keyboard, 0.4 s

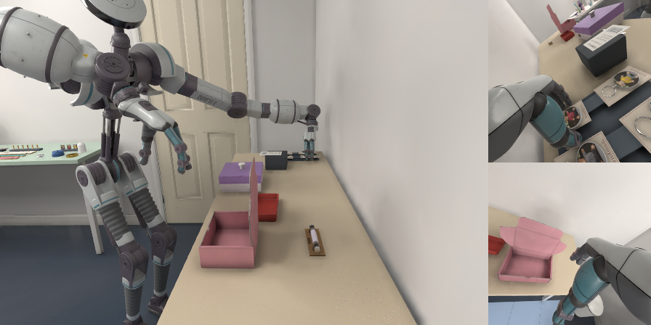R -221 218 772, 0 100 0, 87 0 -49, 119, tips 21 -14 152, 30 130 154, 6 130 155. L 339 491 1711, -1 100 0, 16 0 99, 70, tips 22 -13 153, 30 -103 155, 6 -103 154. Base. Camera 1295, -2 29 96, 100 6 0

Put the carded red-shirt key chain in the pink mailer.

L> r3 x11 thumb 1 -7 0 index 0 8 0 middle 0 7 0
